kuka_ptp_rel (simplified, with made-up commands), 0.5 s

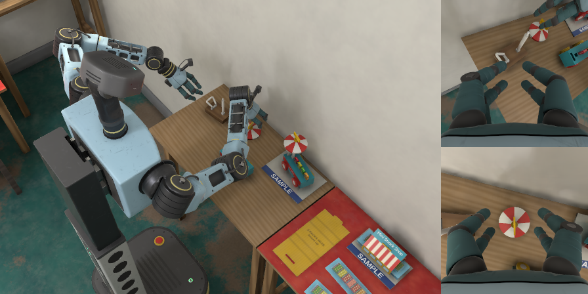R joints 55 -5 -57 55 28 -75 124, 609 41 83, 39 9 -92, 24 -97 1, 74, tips 19 -46 131, 19 45 131, -19 44 132, -19 -44 131. L joints 76 79 -98 115 86 -32 97, 491 248 133, 46 -45 -76, -49 -85 21, 24, tips 19 20 131, 19 -20 131, -19 -20 131, -19 20 131. Torso joints 719. Base. Camera -230 -840 1578, 35 46 -81, 78 -63 -2

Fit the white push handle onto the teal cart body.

R: PTP_REL {A1 -6.67, A2 14.94, A3 3.88, A4 20.42, A5 11.61, A6 -1.91, A7 -16.64}
R: GRIP(74.2)
R: SET_thumb({thumb_x 0.0, thumb_y 1.5, thumb_z -1.0})
R: SET_index({index_x 0.0, index_y -0.4, index_z -1.0})
L: PTP_REL {A1 1.32, A2 -4.62, A3 -3.18, A4 -5.69, A5 -4.61, A6 2.90, A7 23.28}
L: GRIP(23.5)
